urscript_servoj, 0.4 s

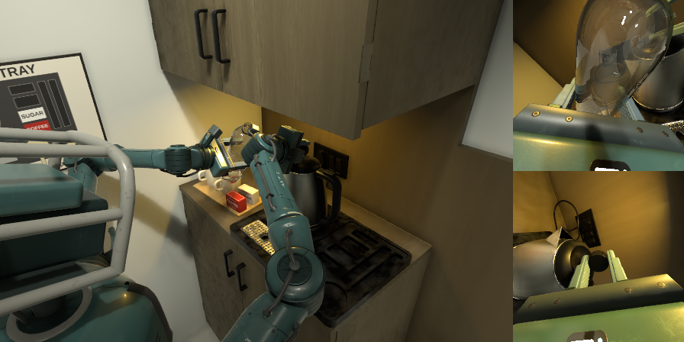R joints 104 -13 -78 56 42 -61 -23, 628 199 254, 87 34 -37, 40 -2 92, 32. L joints 136 74 -117 129 -140 65 38, 518 326 229, 96 15 -25, -3 -81 -59, 66. Torso joints 247. Base. Camera 125 -399 629, 45 75 -49, 84 -53 -5
servoj([1.8176, -0.2304, -1.3547, 0.9721, 0.7380, -1.0665, -0.4017]) # right
rq_move(181) # right
servoj([2.3815, 1.2937, -2.0433, 2.2497, -2.4390, 1.1306, 0.6595]) # left
rq_move(102) # left
set_torso([0.247])
set_base([0.000, 0.000, 0.0000])

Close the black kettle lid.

servoj([1.8103, -0.2339, -1.3568, 0.9632, 0.7531, -1.0722, -0.4126]) # right
rq_move(209) # right
servoj([2.3808, 1.2914, -2.0433, 2.2458, -2.4367, 1.1291, 0.6581]) # left
rq_move(114) # left
set_base([0.000, 0.000, -0.0001])
